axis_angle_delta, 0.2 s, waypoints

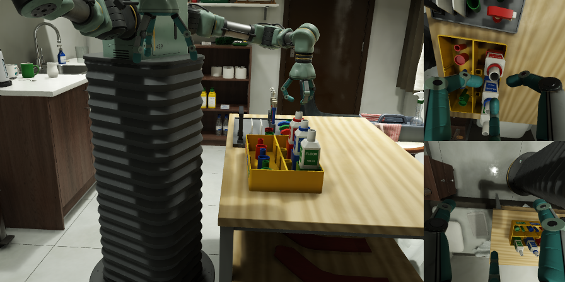R 338 -345 438, 0 0 -100, 0 100 0, 142, tips 0 -82 147, 71 41 147, -71 41 147. L 510 274 225, 0 0 -100, 42 91 0, 45, tips 0 31 133, 26 -15 132, -26 -15 132. Base. Camera 907 -1082 525, -47 82 -31, 87 50 1

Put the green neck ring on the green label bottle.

right position: 0.0 0.1 0.0; rotation: -0.30 -0.95 0.11 0.1
left position: 0.1 0.0 0.6; rotation: -0.14 0.13 -0.98 0.7; gripper: 4.4; thumb: 0.0 0.0 0.0; index: -0.1 0.0 0.0; middle: 0.0 0.0 0.0
base: 0.0 0.0 0.0
